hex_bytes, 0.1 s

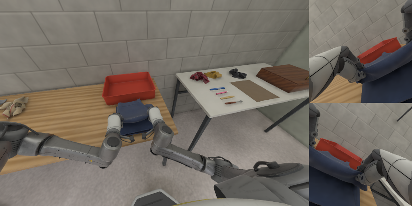R -31 518 440, -20 78 60, -15 -62 77, 4, tips 16 37 134, 26 55 136, 6 59 136, -11 53 132. L -209 519 396, -9 78 62, 23 62 -75, 2, tips 16 -36 135, 26 -54 136, 8 -56 136, -12 -53 132. Base. Head -14 43. Camera 630, 0 69 73, 100 0 0

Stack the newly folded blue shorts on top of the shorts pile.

7FE7A07FC7D28017FCFF08008008008008008008008008008008008007FA85F7FF82E803800FFF800800800800800800800800800800800800800800800800800
